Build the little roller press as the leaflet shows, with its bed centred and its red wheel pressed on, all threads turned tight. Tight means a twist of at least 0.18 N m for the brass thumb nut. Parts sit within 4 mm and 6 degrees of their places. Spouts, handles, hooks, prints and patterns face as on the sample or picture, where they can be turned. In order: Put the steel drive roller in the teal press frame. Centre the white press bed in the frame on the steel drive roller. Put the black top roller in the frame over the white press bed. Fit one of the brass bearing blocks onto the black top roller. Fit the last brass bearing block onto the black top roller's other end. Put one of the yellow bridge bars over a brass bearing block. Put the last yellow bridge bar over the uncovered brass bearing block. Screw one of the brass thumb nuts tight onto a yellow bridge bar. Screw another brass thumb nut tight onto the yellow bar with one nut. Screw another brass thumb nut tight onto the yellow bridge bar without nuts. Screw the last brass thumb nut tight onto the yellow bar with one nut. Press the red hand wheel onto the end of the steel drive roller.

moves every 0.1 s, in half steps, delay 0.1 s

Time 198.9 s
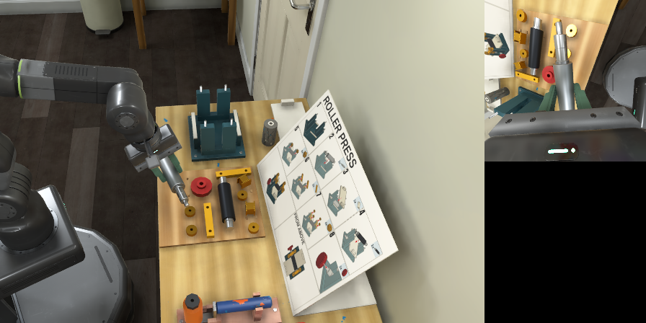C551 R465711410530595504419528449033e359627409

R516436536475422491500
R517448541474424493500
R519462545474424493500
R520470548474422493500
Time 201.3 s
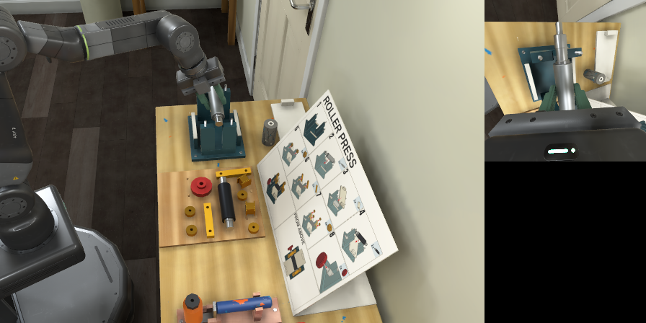C551 R489705463538593505592462514033e384632425

hold
R498492499
R498500499
R497508498501500498500
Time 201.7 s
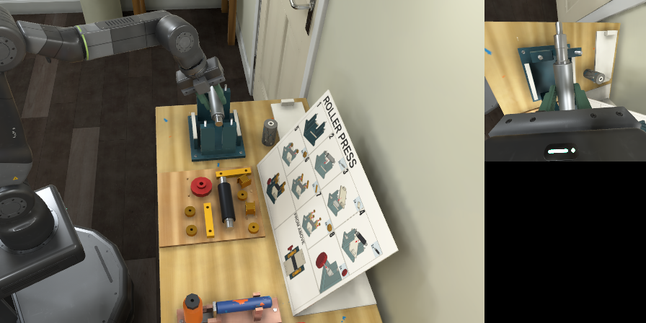C551 R489706463538592505591462514033e384632425

R497514498
R497520498
R496532500
R496544500
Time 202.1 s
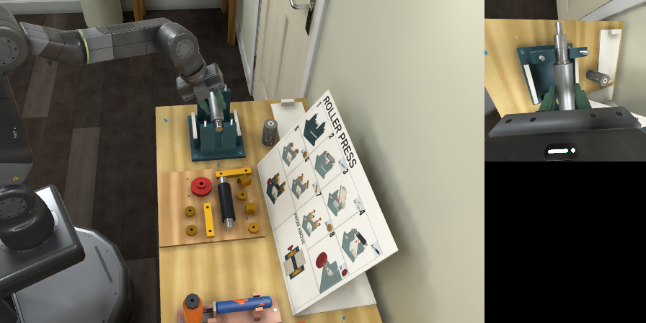C551 R489711463538592506591461513033e384632425

R496550500
R498548499
R498538499
R497528498
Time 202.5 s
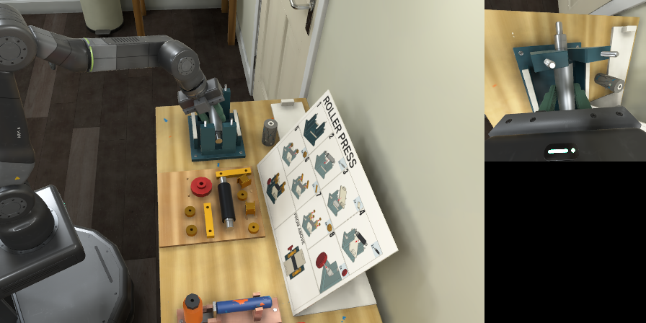C551 R489724463538592506591461513033e388633428

R497518498
R497510498
R497500501
hold
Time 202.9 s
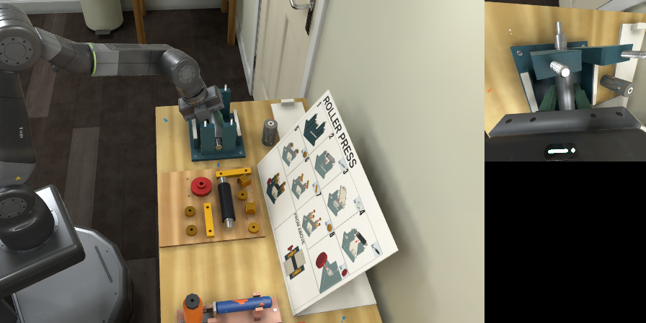C551 R489728463538592506591461513033e389634429

hold
R498494496
hold
R497494498
R497494501
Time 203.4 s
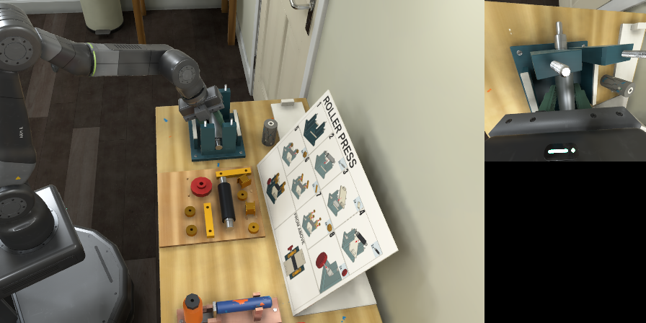C551 R489728463538592506591461513033e389634429

hold
hold
hold
R498500499500500500511
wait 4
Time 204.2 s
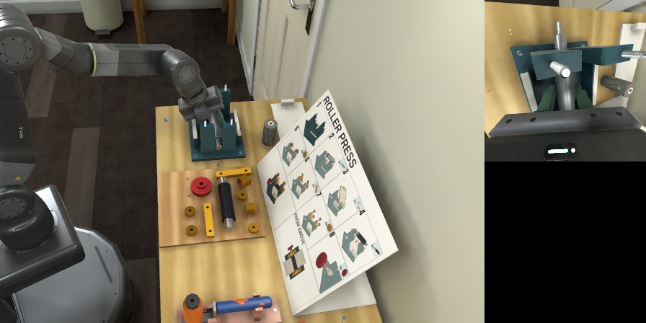C551 R489728463538592506591461513044e389634429

hold
hold
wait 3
R497496498
hold
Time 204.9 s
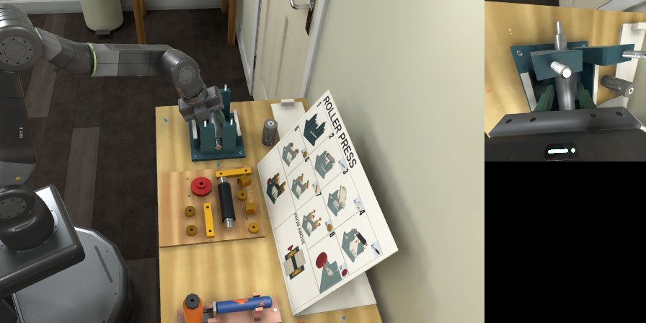C551 R489728463538592506591461513044e389634429

hold
hold
R498480499
R498460499
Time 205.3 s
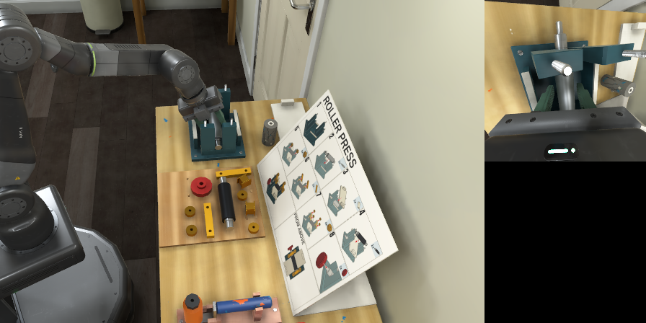C551 R489728462538592506591461513044e389634429

R498438499
R499428502
R497420501
R503422502500502500500
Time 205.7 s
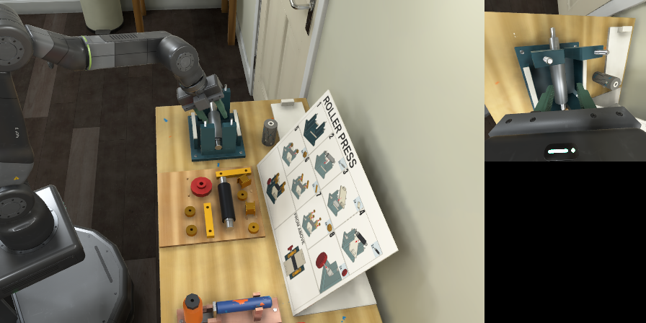C551 R489714463538592506591461513044e384632426

R526434516506512499500
R550450533513526498500
R573468550519544500500
R584480559526558500500
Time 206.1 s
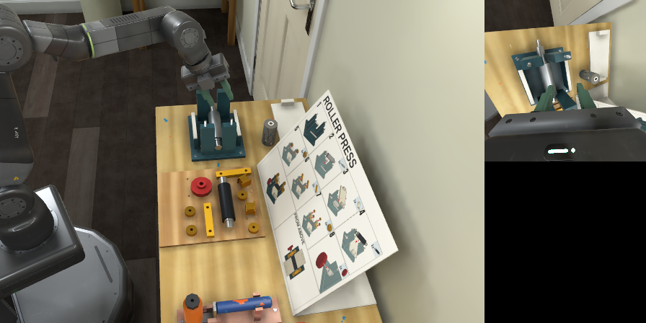C551 R496701467539592506592461498044e391635430

R587488561532568498500
R583490556535574496500
R578504553537576497500
R575518551539576498500
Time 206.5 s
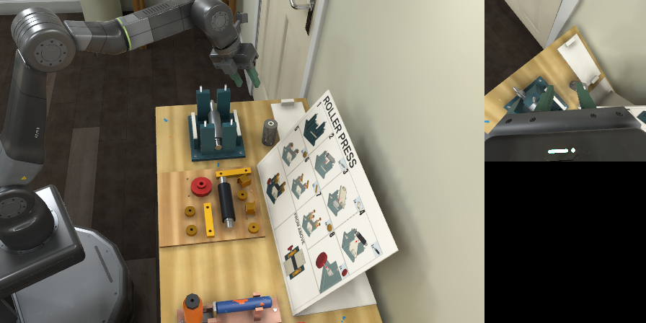C551 R513699479543590506580465452044e403642438

R575536551539574498500
R573548550539570498500
R569556547534562498500
R565558543530550497500
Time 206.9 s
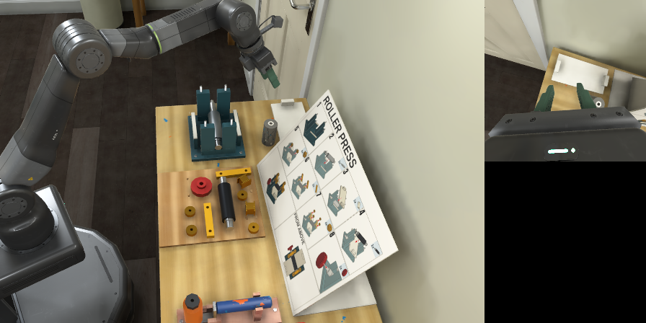C551 R531708491547588507536488407044e421659451

R553554532520532498500
R537546520511518497500
R520534510
R509522505
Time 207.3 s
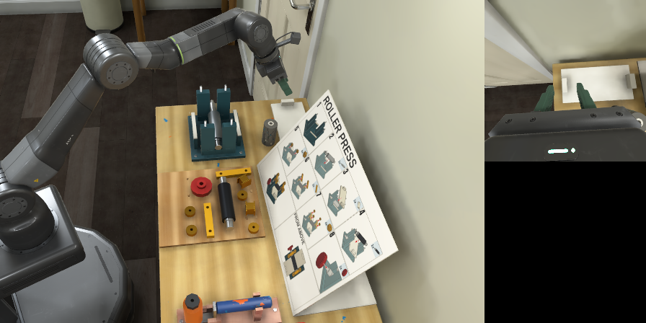C551 R541719498549587507514500401044e428669456

R503510499
R500502500500500500500
hold
hold
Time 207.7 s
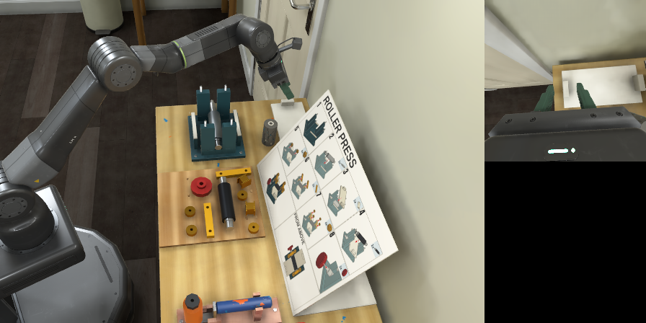C551 R542721498550586507514500401044e429670456

R501508498
R506520499
R507532500
R509534501
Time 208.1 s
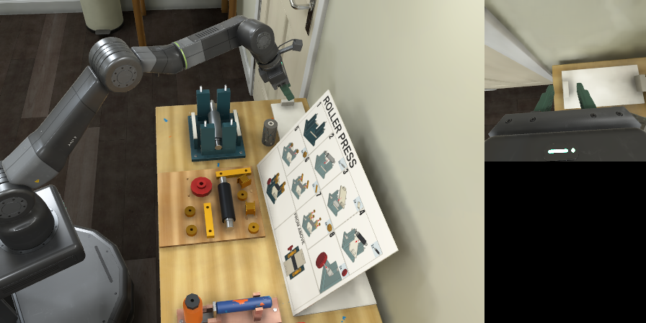C551 R543724498550587507514500401044e430671457

R509534501
R506528501
R504520500
R503514499
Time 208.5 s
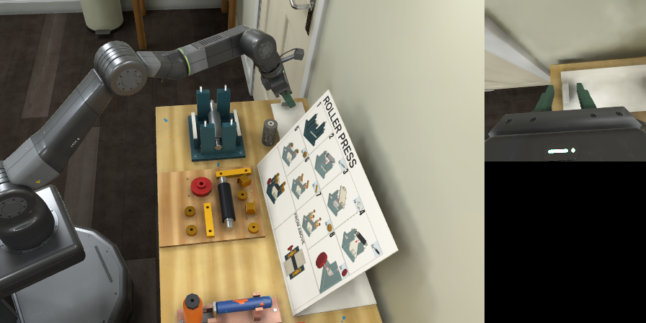C551 R545731498550587507514500401044e431674457

hold
hold
hold
hold
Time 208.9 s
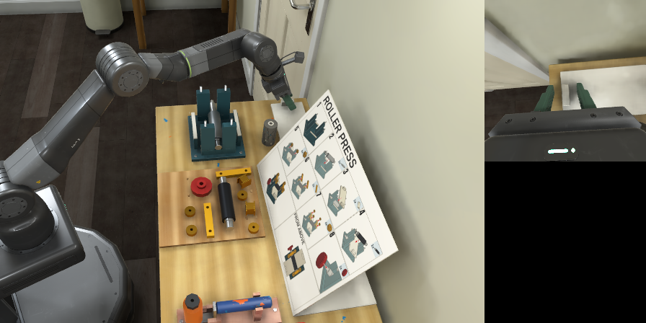C551 R546733498550587507514500401044e432675458

R498498499500500500460
R498498499500500500460
R498498499500500500460
R498498499500500500460
R498498499500500500479
hold
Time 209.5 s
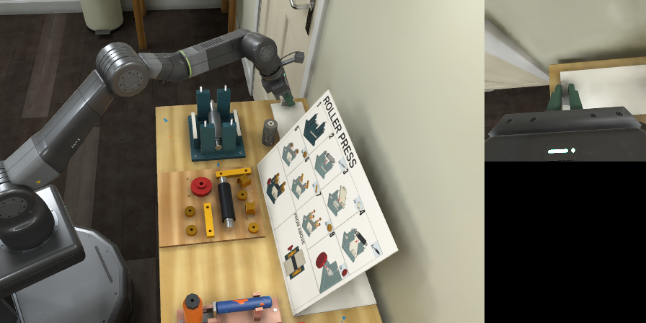C551 R546733498550587507514500401013e432675458

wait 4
R498484499
R497470501
R498464499
R498470499
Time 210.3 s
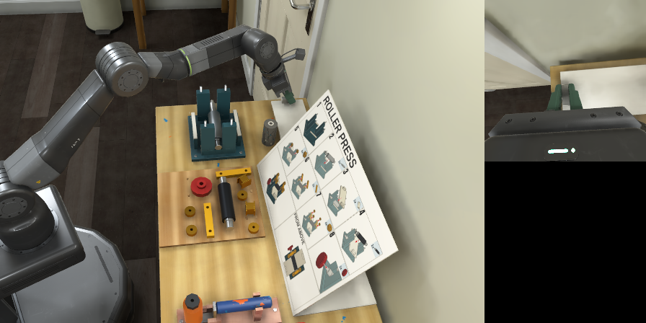C551 R545729499549587507514500401013e432674457

R498482499
hold
hold
R497480498
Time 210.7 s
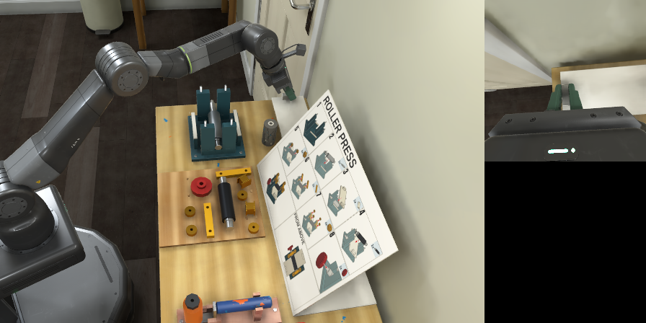C551 R546727499549587507514500401013e432674457

R497460498
R497438498
R494430499498498499500
R483424497497494501500
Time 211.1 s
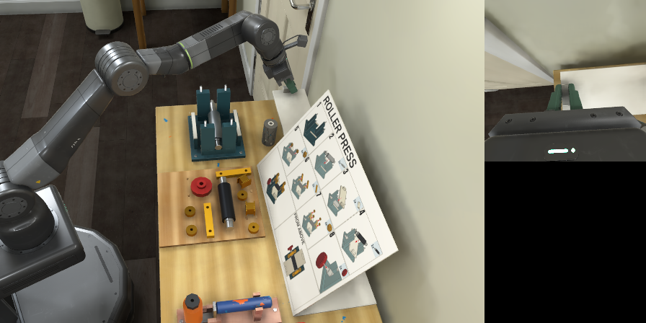C551 R545718498549587507514500401013e432674457

R471422494496488502500
R452424490494478506500
R438428486492470509500
R432436484494464510500
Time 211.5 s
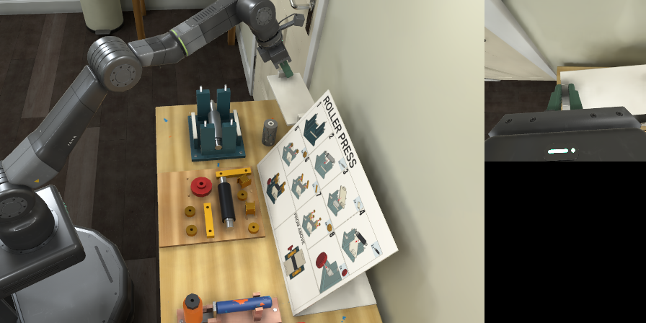C551 R538702497546588511527498404013e429669455

R433446482495464509500
R435456479495464509500
R439466477495464509500
R442476476496464507500
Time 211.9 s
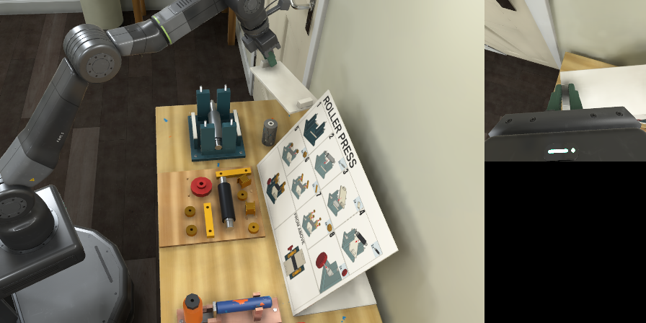C551 R523691493534592520555498416013e418655447

R443482474497464505500
R442486472498462503500
R444490473498462503500
R447494472500464504500
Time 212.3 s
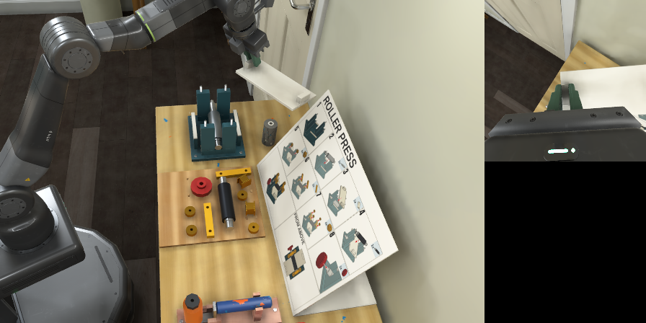C551 R511688487524593527576499435013e410646439

R447496472501464503500
R448496470502464501500
R445496471503464499500
R446498469504464500500
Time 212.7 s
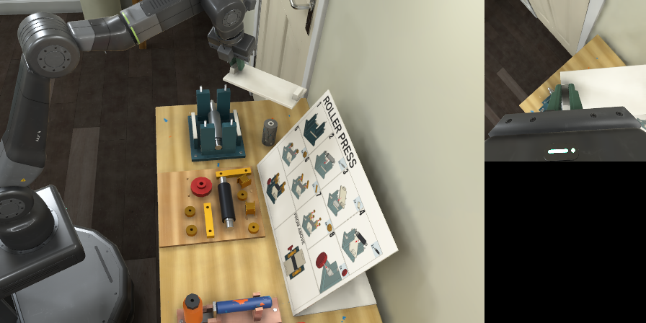C551 R499688481514593535591502458013e403640432

R442498469506464499500
R439498465506464499500
R435496465507464497500
R430496461508464498500
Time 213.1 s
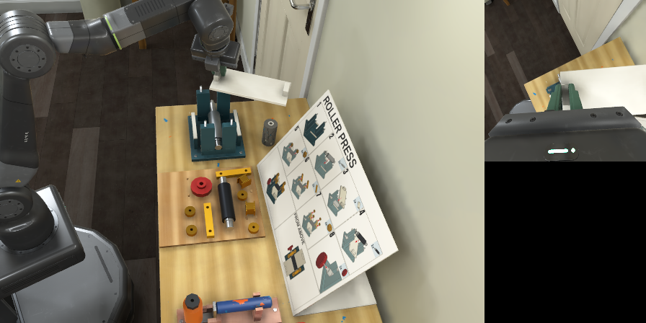C551 R488688475505591541598503481013e397636427

R425496458509464496500
R427500458509468496500
R431506460508472495500
R444518468505480496500
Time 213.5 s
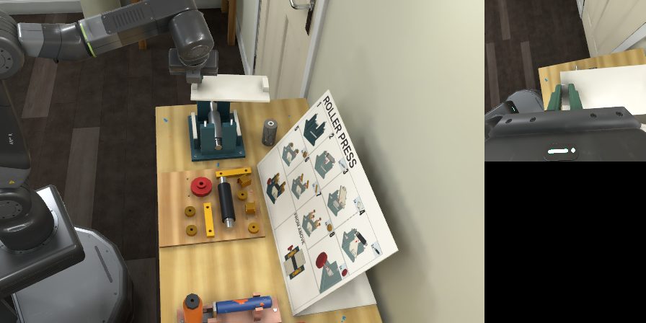C551 R471689466495587548600501509013e383631418

R460528478504488498500
R478538486
R489540491
R495534497
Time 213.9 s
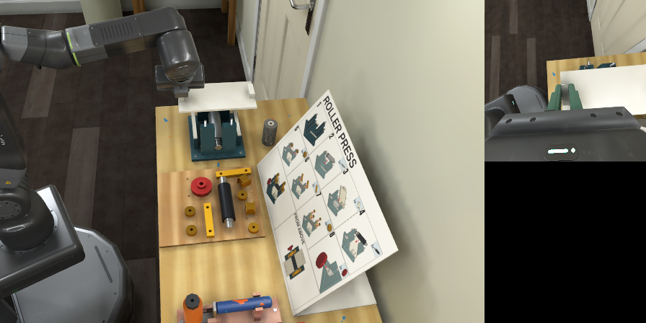C551 R466697462492587549599500514013e379630416

R498522499
R498510499
hold
hold
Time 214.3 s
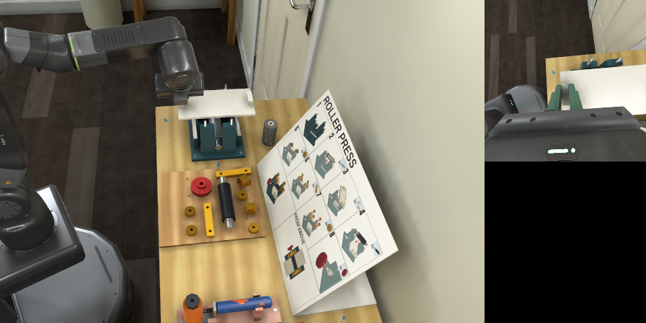C551 R465700462492587549599500514013e380630416

R500508500
R500522500
R498536499
R498546499499500497500
R498548499
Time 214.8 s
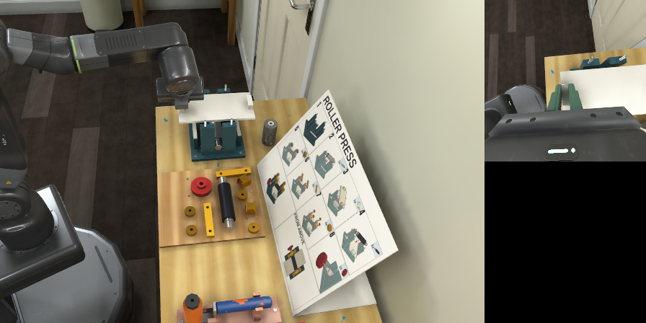C551 R466705462492587549599500514013e381630417

R498544499
R498536499
R498526499
R500516500
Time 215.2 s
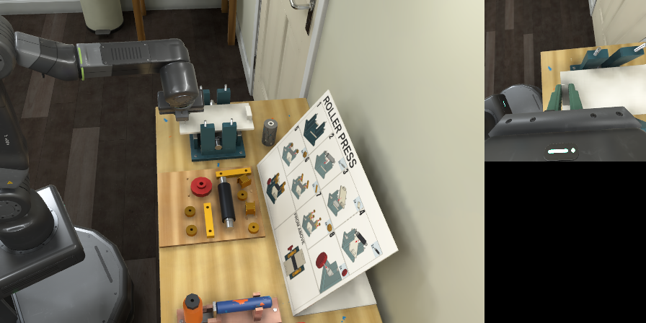C551 R465715462493587549599500514013e384631418

R500510500
R498506499501500498500
hold
hold
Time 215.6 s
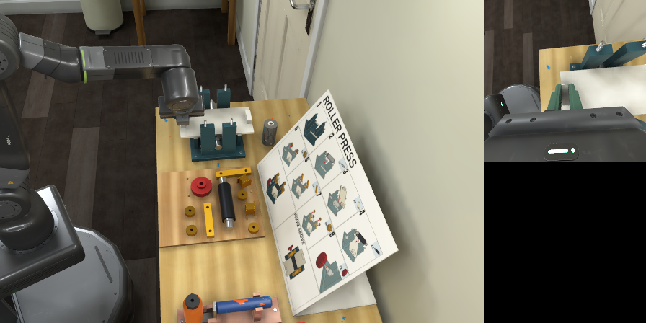C551 R466718462493587549599500514013e385631418

hold
R499498502500500500511
hold
hold
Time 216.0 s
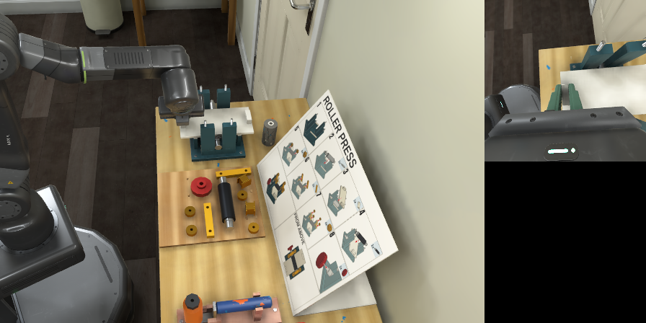C551 R466718462493587549599500514013e385631418

hold
hold
R498500499
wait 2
R498482499500500500520
R498464499
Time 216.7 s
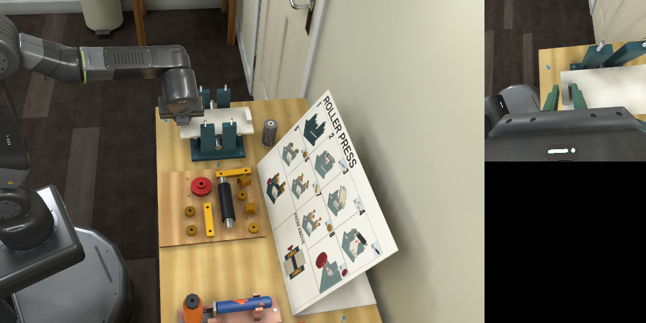C551 R466718462493587549599500514024e385631418

R498442499497500498500
R501428494496500495500
R513430471493502493500
R526442443487504490500
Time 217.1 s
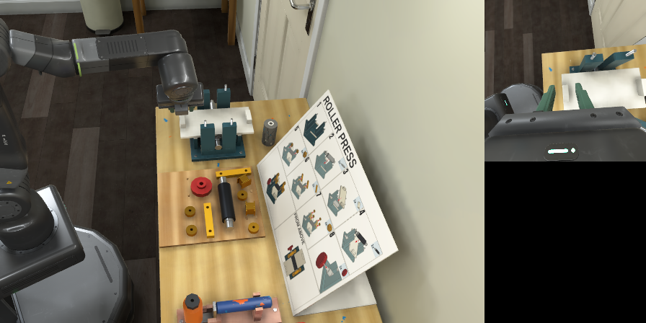C551 R466707462494588548599498514044e381630417

R537464422484504488500
R544484410482502487500
R547496404482502487500
R546500402479504485500
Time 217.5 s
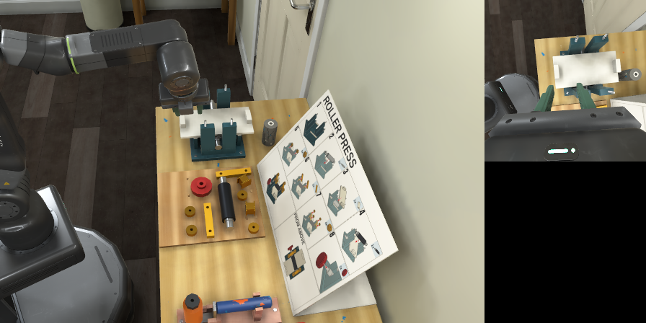C551 R473699446503592538599492512044e380630415

R546500402478504482500
R546500402478504482500
R546502402478504482500
R547508404480504483500
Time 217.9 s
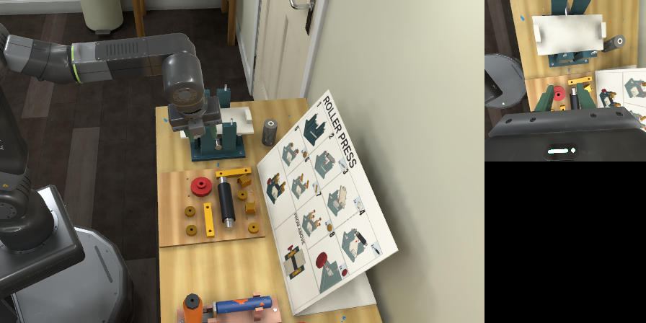C551 R484699425515596524598482512044e383630412

R545518408481504486500
R541532415482502487500
R527554441486502489500
R513572471489502491500
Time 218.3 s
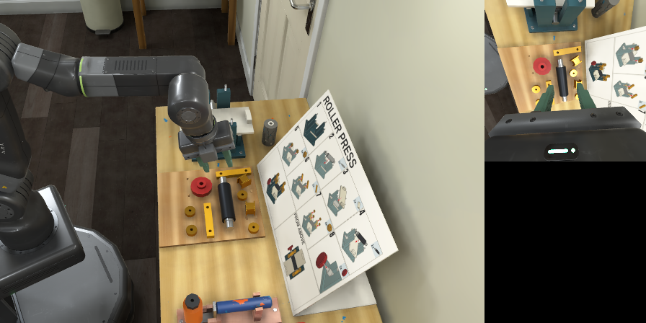C551 R494704404527596509595472513044e388632410

R505570491493502493500
R503556499
R502538504
R501522503498500499500
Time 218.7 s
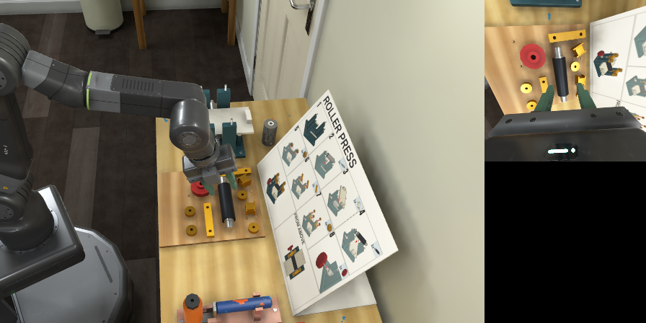C551 R496718401530595505594470513044e391633410

R499510502
hold
hold
hold
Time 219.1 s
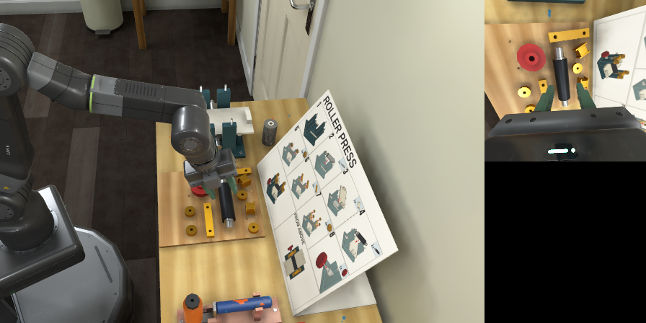C551 R496720402530595504594469513044e392633410

hold
R500508500
R502522501
R503532502
R503536502
R503534502
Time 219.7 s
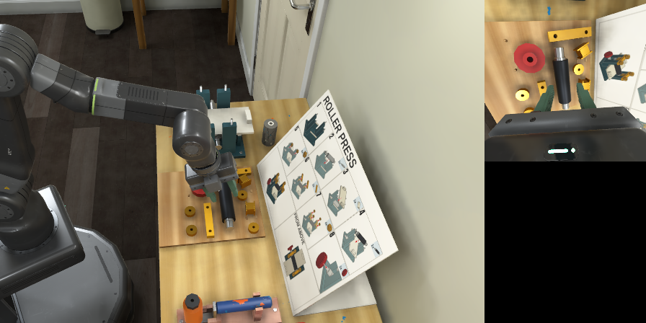C551 R497725402531595504594469513044e395634411

R503530502
R502522501
R500514500
hold
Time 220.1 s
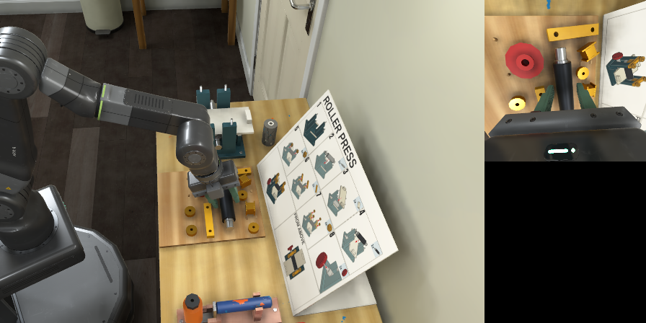C551 R498731402530595504594469513044e397635411

R497500501
hold
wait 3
R500498500500500500460
R500498500500500500460
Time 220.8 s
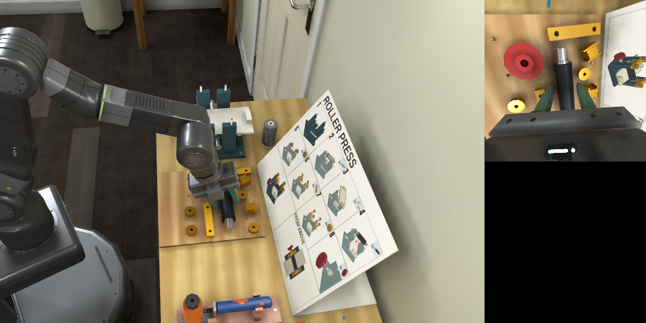C551 R498732402530595504594469513044e398635411

R497500501500500500460
R497498501
R497498501500500500490
R497498501500500500490
R497498501500500500490
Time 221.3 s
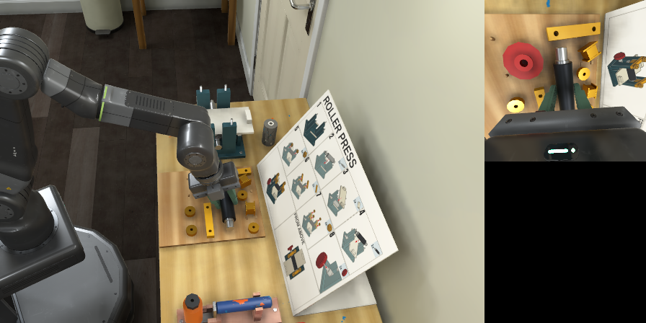C551 R498732402531595504594469513033e398635411

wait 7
R496498502
hold
hold
R497482501
R496464502
R498438511
R495420520
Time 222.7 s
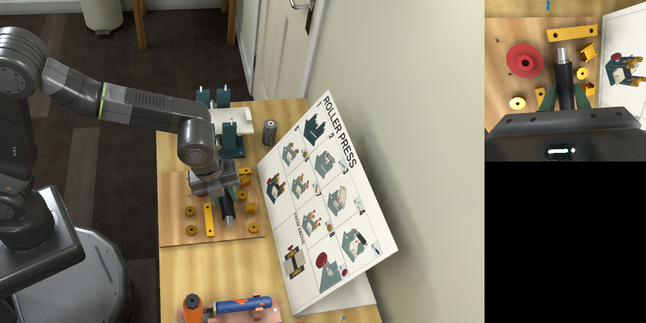C551 R498728403529595504595470513033e397635411

R492412540
R488412558
R486414569500500500500
R487414572
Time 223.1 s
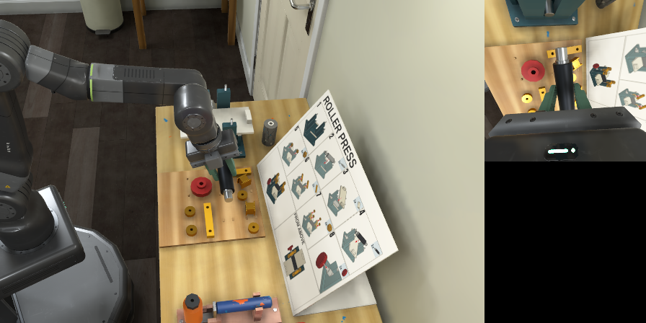C551 R496709414529595504595470513033e388632413

R487420574501500503500
R487428579
R485450589499498502500
R484472598499498502500
